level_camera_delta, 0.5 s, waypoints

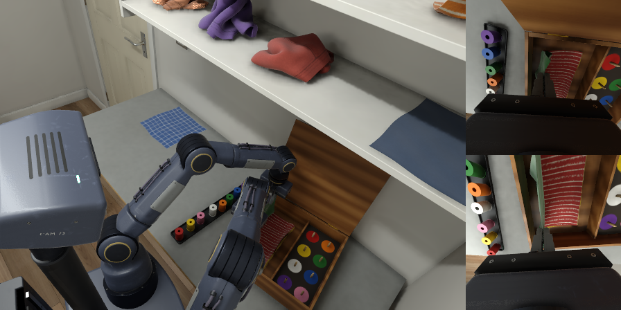R 135 905 548, 0 100 0, 81 0 -59, 2. L 234 906 684, -1 100 0, 82 0 -57, 2. Base. Camera 1835, 7 70 71, 99 -10 0

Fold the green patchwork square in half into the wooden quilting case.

R527522479505500506501 L527522480505500505501 B500500500
